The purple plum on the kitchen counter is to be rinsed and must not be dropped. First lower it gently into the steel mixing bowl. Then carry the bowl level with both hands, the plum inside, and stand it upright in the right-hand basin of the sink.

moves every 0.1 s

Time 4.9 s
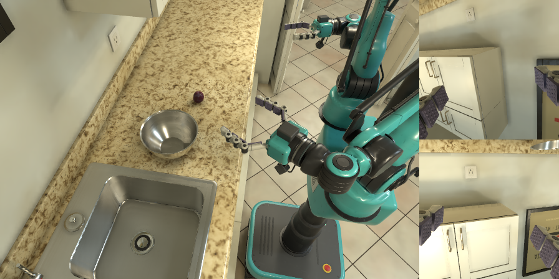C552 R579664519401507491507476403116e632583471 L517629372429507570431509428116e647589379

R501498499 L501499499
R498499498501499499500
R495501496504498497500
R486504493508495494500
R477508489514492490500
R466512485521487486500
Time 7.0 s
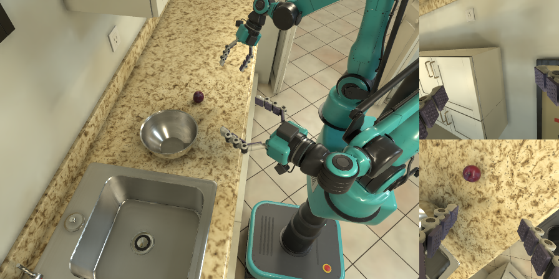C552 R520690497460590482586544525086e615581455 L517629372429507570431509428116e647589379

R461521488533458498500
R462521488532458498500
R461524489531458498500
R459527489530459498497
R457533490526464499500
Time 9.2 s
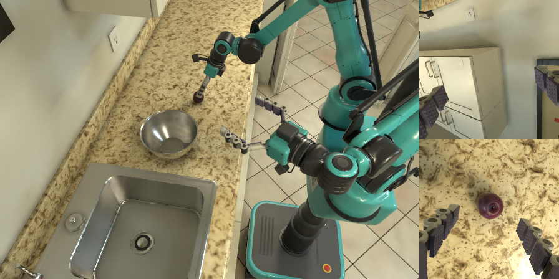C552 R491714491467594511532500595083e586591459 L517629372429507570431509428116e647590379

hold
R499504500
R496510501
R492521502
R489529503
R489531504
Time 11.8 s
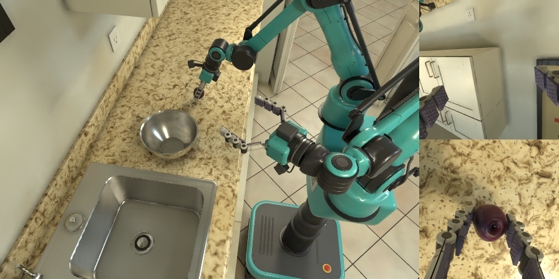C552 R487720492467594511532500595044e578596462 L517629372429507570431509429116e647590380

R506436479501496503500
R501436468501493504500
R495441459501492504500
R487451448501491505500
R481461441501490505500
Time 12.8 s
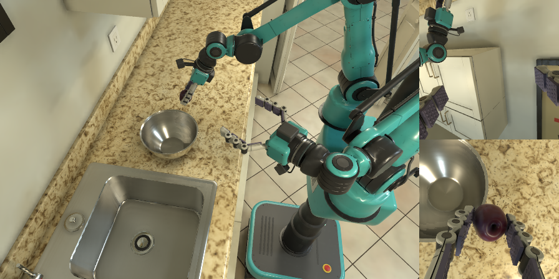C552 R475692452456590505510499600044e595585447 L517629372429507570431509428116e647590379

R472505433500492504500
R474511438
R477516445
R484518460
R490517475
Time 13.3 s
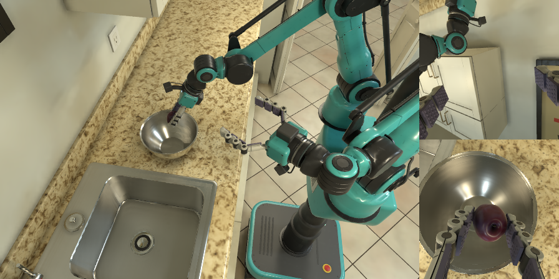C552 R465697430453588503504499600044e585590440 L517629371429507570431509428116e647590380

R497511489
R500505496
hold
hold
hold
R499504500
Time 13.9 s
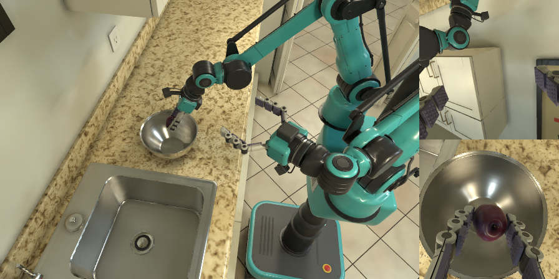C552 R464700428453588502504500600044e583592439 L517629371429507570431509428116e647590380

R497511499
R495525498500499498500
R493536498500499497500
R492546498500499496500
R493550498500500496500
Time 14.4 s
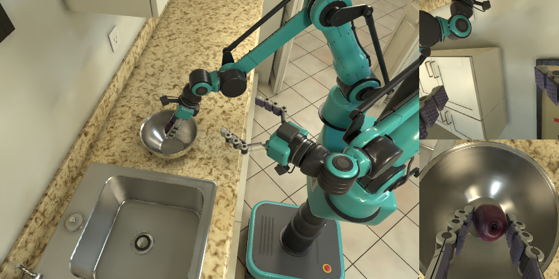C552 R462708427455589502503500600044e575597438 L517629371429507570431509428116e647590379

R495546498
R498539499
R500528500
R501520500
R501514500
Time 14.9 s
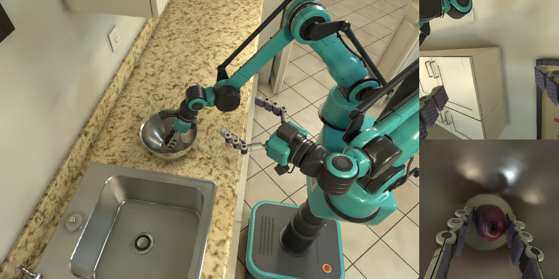C552 R460726427457590502503500600044e565605436 L517629371429507570431509428116e647590380

R501510500
hold
hold
hold
R502500501500499500518 L500501502498501500500
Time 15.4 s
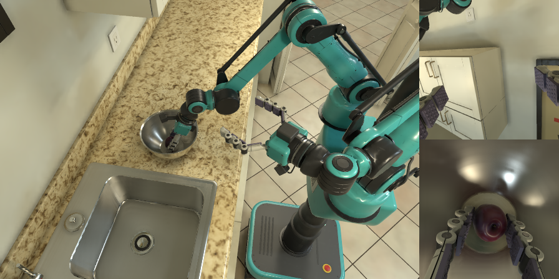C552 R460728426457590502503500600044e564607436 L517629371429507570431509428116e647590380

L497504503494502501500
L491510506488505502500
R501498501 L485516509481507503500
R501495500 L478524512473511504500
R501491500 L473530515466515505500
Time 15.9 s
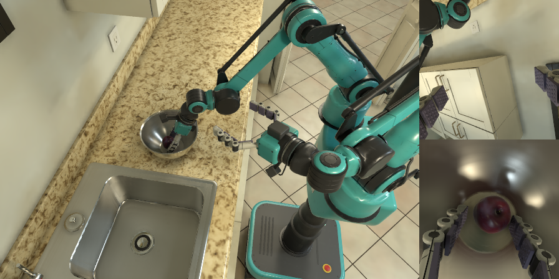C552 R460729427457590501502500600062e564607436 L512634374433517572426495433116e643586374

R501485500 L470535517461519507500
R501479501 L468538518458521509495
R502471502 L467540518457524511500
R504464503499501500500 L467540519457525512478
R506458505497502500500 L468540518458527513500
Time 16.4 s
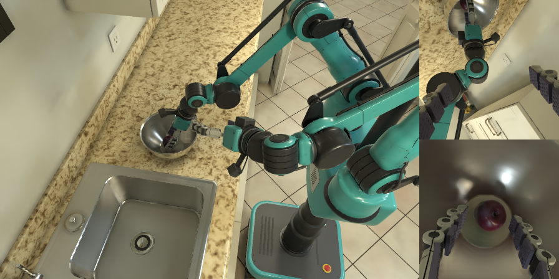C552 R460721427458591501502500600062e568602437 L499649380450550571415457470097e627581362

R507455507496503499494 L468540518459528514480
R510454512493505499500 L470540517461530514500
R512455516491507499487 L470540517462531514477
R514460524490508499500 L471540516463532514500
R515465530489508498497 L472540516463532514482
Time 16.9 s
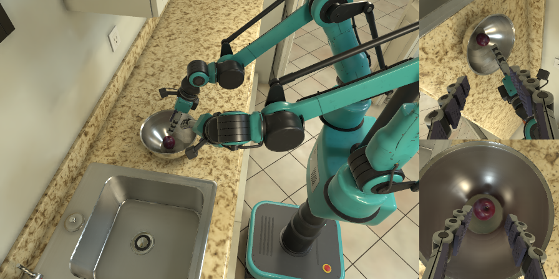C552 R463705430459591497508507599049e579594441 L488664386463574556423441526061e608579357

R516473537489508498500 L473540515464533515500
R516480541489508498500 L473540515465534515496
R515488542490508498500 L473542515466534514500
R514494540490508498500 L474544516468532513500
R511499535492507498500 L476547516474526511500
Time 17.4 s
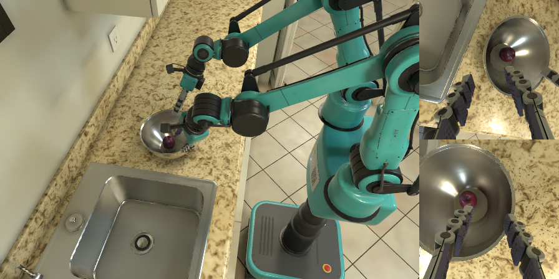C552 R469696446461591488521522595046e586590448 L475683393467589530463458583046e591582360

R508502529493506499500 L478546515481519508500
R505504520495504499500 L484538511
R503505512 L490527507495505502500
R502503506498502500500 L496515504
R502501502499501500500 L499506501
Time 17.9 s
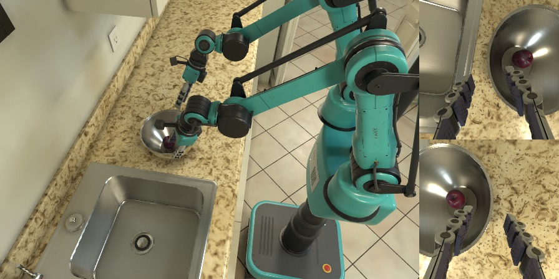C552 R471698455461591483526528592046e585590452 L468698397465591521481471594046e578586365

hold
hold
hold
hold
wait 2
L502497499
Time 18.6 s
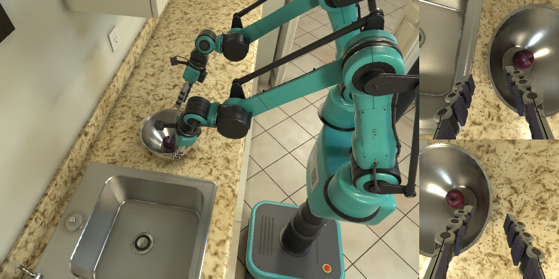C552 R471699455461591483527529592046e585590452 L468698398465591521481471594046e577587365

hold
hold
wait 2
R499502498 L500502501
R498506497 L499507503
R495515495501500500500 L497516505
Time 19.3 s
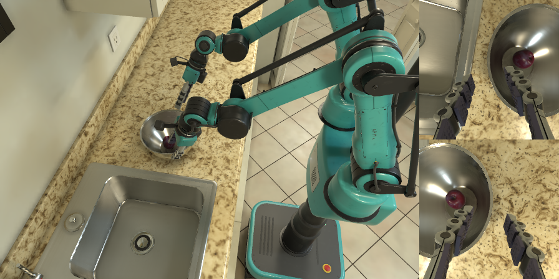C552 R471699454461591483527529592046e585591452 L468699398465591521481471594046e577587365

R493521494 L494523507
R493524494 L493525507
R494522495 L494523506
R496517496 L496517505
R498512497 L498512504
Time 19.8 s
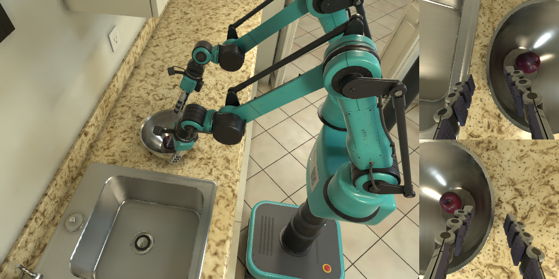C552 R468708452461591484527528592046e578594452 L465708400465591521481471594046e569591368

R499506498 L500507503
hold
hold
R501499499500500500460 L501499500500500500460
R501499499500500500460 L501498499500500500460
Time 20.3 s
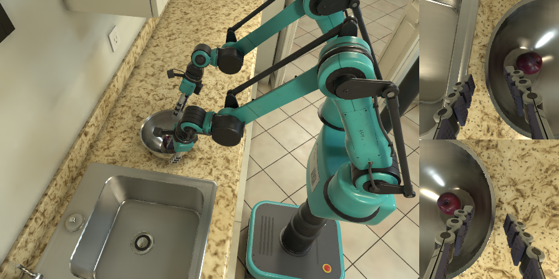C552 R467710452461591484527528592045e577596452 L465710401465591521481471594046e567592368

R501499500500500500460 L501498499500500500460
R501499500500500500471 L501498499500500500462
hold
hold
hold
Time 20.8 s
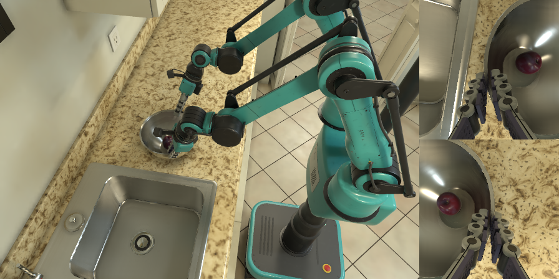C552 R467710452461591483526528592005e576596452 L465710401465591522482471594007e567592368

hold
hold
hold
R502494499501501501500 L501495500499499500500
R501489498 L501490499499499501500
R500480494501501502500 L500481495499499502500
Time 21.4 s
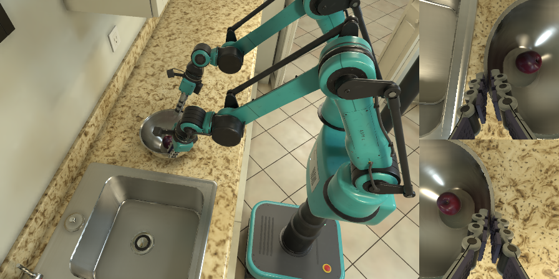C552 R467709452461591484526528592004e577595452 L465709401465591522483471594007e568592368

R499472488500501503500 L498473488500498503500
R495469475500501503500 L495470475
R491471461 L491471461
R486476447501500502500 L487477447500497501500
R483483437501499501500 L484483438
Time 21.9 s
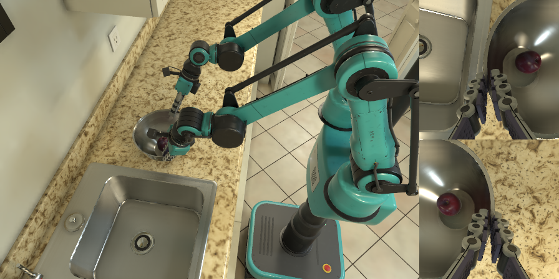C552 R464699440459590484526528592005e581592448 L462699388463590522484470594006e573588363

R482489432 L483489433499496500500
R482493430500498501500 L483493430
R482496430 L484496430499495501500
R482498430499498501500 L484499430
R481500430 L484501430499495501500
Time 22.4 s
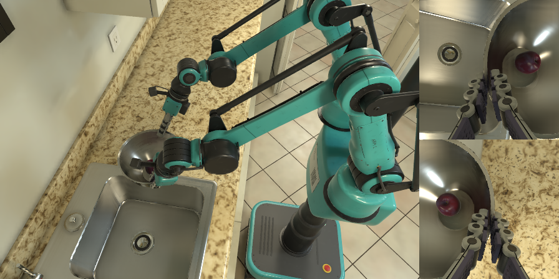C552 R456698412459590483524528593005e577596438 L455697361462590522482470594006e571589355

R481503430500498500500 L484503431
R481506431500498500500 L484506431499495500500
R482508431 L484509432
R482512432499498501500 L484512432
R483515434 L484516434499496500500
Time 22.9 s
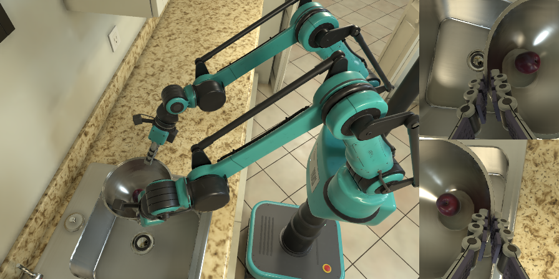C552 R448701385460590482521528594005e568604427 L449701334462590521479470593006e564594346

R484521438 L485522438
R487527445500499501500 L487527445
R490531458 L490531458
R494532472 L493531472
R498526485 L497526485
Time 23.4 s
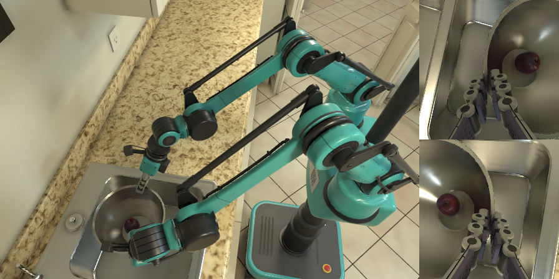C552 R443713366460590481520529594004e561617417 L444712315462590521478470593006e555604336

R501519494 L499519495
R502510499 L501511499
hold
hold
hold
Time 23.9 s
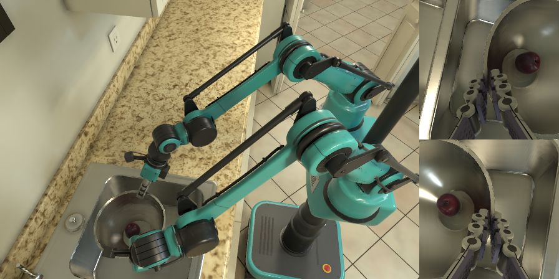C552 R442717365460590481520529594004e559620416 L444716314462590520478470593006e552607334

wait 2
R502502503 L500503503
R502509502 L500509502
R502521502 L500521502
R501533502 L500533502
R501545502 L500545502
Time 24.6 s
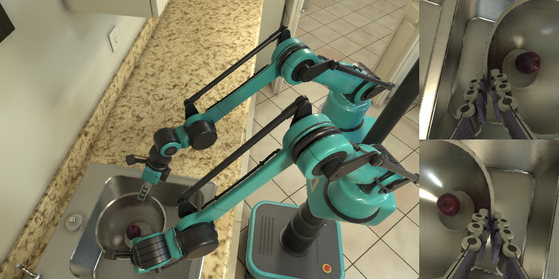C552 R443722365459589481520529594004e557623415 L444722314462590520478470593006e550610333

R501553502 L500553502
R502556503 L501556502
R503555503 L501555502
R503547503 L502548502499498500500
R503538503 L501538502
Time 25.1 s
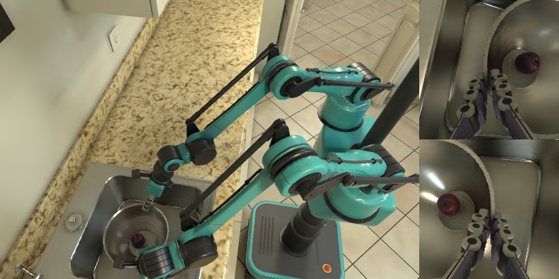C552 R442744365459589481520529594004e552635413 L443743314462590520478470593006e541622330

R503527502 L501527502
R502519502 L501518502
R502512502 L501512502
R502509502 L501509502
hold
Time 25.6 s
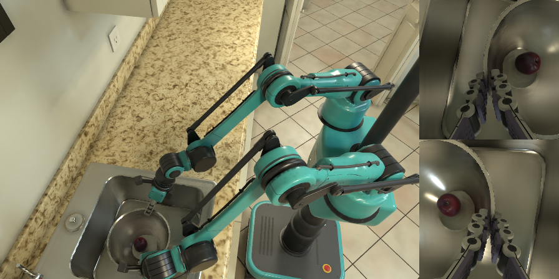C552 R442752365460589481520529594004e550642412 L444752314462590520478470593006e538628329

R502502502
hold
hold
R502499502501500499526 L500499501499498500527
hold
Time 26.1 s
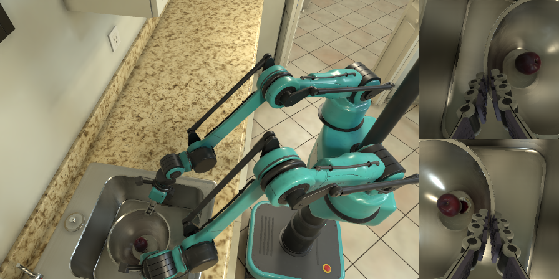C552 R443753365459589481520529594004e550642412 L444753314461590520478470593006e538628329

hold
hold
R501499502500500500500
L502498502500499500500
hold
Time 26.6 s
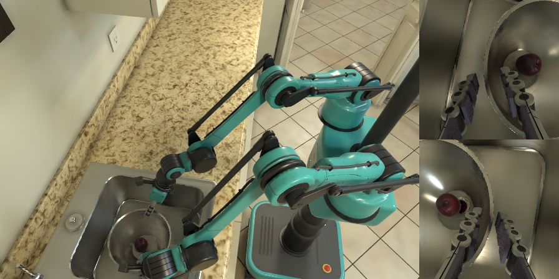C552 R443753365459589482520529594031e550642412 L443753314461590519476471593034e538628329

hold
L501498501
hold
R502495502 L502495500
R504489503 L503490499
R506478505 L506479498
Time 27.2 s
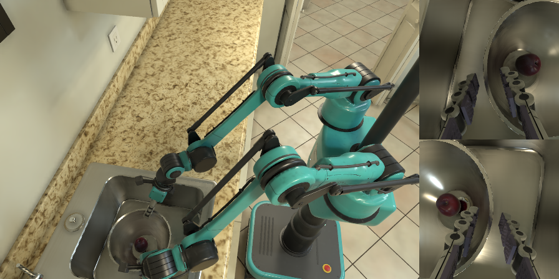C552 R443752366460590482520528594032e550641412 L444752314461590519476471593034e538628329

R509463507 L509465496
R513449509 L513451496
R517438511 L516441496
R521434514 L520436498
R526433516 L523434500
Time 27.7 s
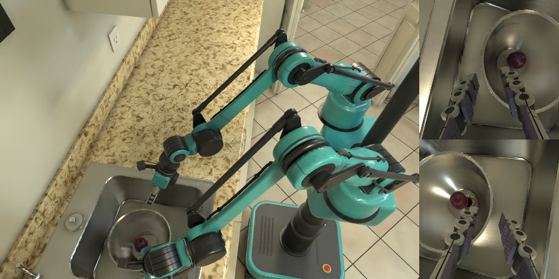C552 R448732370460590482520528594032e556625415 L449732312461590519476471593034e546614331

R531436520500500500540 L529436502500500500540
R537440523500500500540 L534439505500500500540
R541447526500500500540 L540445506500500500540
R543455527500500500540 L542452507500500500540
R539465524500500500540 L539462507500500500540
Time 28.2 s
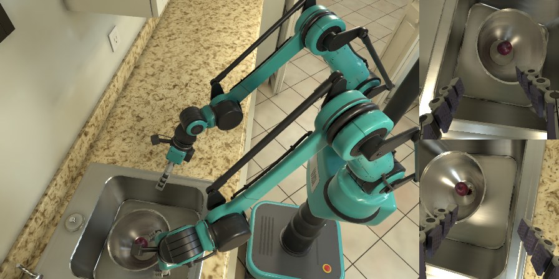C552 R463711379459589482520528594097e571604423 L462711314461590518476471593080e563597336

R530475519500500500530 L531473506500500500539
R520485512 L521484504
hold
L505496501
hold
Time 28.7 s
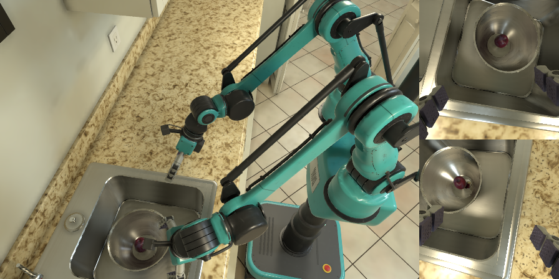C552 R469706382459590482520528594116e578597426 L469706315461590518476471593116e571591339

hold
hold
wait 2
R501498501
R501498502 L501498502
hold
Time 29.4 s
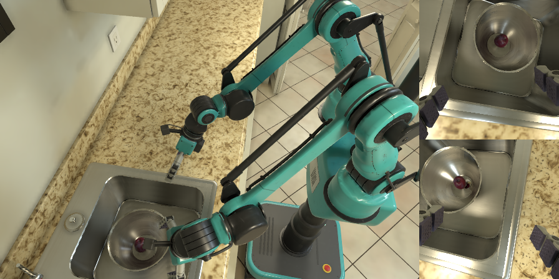C552 R469706382460590482520528594116e578597426 L469706315461590518476471593116e571591339

hold
hold
hold
hold
hold
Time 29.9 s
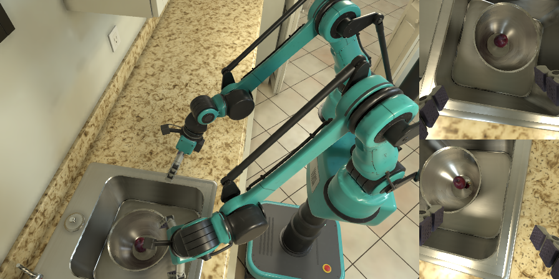C552 R469706383460590482520528594116e578597426 L469706315461590518476471593116e572591339

hold
hold
hold
hold
hold
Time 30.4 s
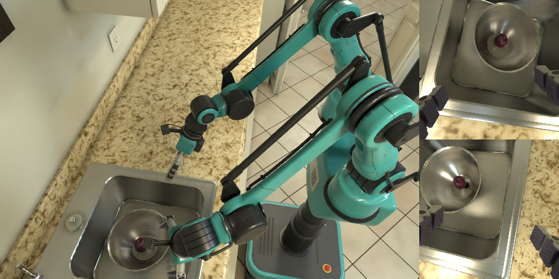C552 R469706383460590482520528594116e578597426 L469706315461590518476471593116e572591339

done
